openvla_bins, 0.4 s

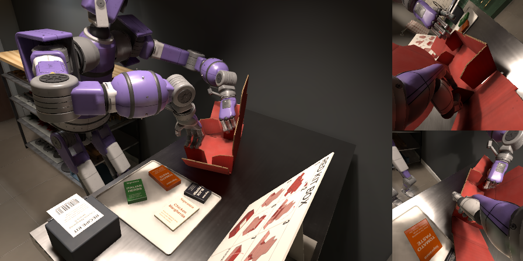R -38 65 815, -10 98 19, 39 -14 91, 0, tips 64 95 80, 23 81 105, 5 82 110, -13 78 106. L 140 9 1034, 30 88 38, 28 -46 84, 0, tips 17 -36 106, 20 -50 107, 7 -46 61, -11 -43 55. Base. Camera 558, 5 -86 -50

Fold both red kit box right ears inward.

152 138 125 133 117 137 0 128 128 128 128 128 128 128 129 129 128 128 128 128 128 128 128 128 128 0 128 128 128 128 128 128 128 128 128 128 128 128 128 128 128
